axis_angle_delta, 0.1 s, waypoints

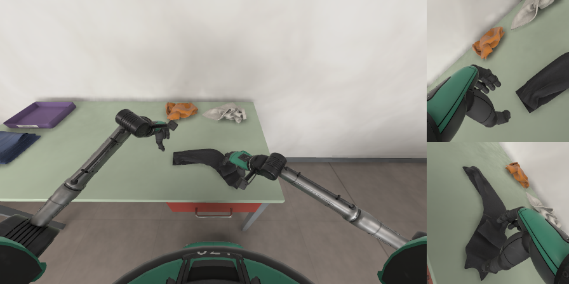R 412 -85 854, 9 8 -99, 79 60 12, 87, tips 15 -4 124, 21 98 126, 4 98 126, -12 98 122, -28 99 105. L 500 206 938, -1 0 -100, -100 0 1, 52, tips 15 -13 124, 21 -80 125, 4 -81 125, -13 -81 121, -28 -83 110. Base. Head 0 46. Camera 99 0 1389, 67 0 -75, 0 -100 0

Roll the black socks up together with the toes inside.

right position: -0.6 -0.4 -1.3; rotation: 0.61 -0.79 -0.01 1.6; gripper: 8.7; thumb: 0.0 0.0 0.0; index: 0.0 0.0 0.0; middle: 0.0 0.0 0.0; ring: 0.0 0.0 0.0; little: 0.0 -0.1 0.0
left position: 0.1 0.0 0.0; gripper: 5.2; thumb: 0.0 0.1 0.0; index: 0.0 0.0 0.0; middle: 0.0 0.0 0.0; ring: -0.1 0.0 0.0; little: 0.0 0.0 0.0
base: 0.0 0.0 0.0
head: 0.8 0.0
